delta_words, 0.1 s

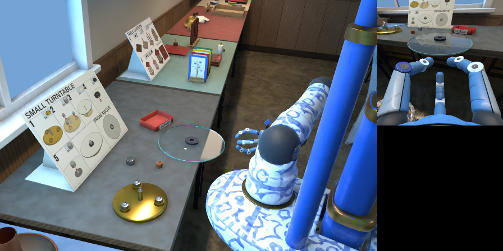R 262 760 1180, -99 10 -5, 1 50 86, 32, tips 0 -24 147, 21 12 146, -21 12 146. Base. Camera 770, 3 51 86, 100 -6 0

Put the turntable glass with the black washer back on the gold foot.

R left 5 open 1t500500500i500500500m499501500 B500500500
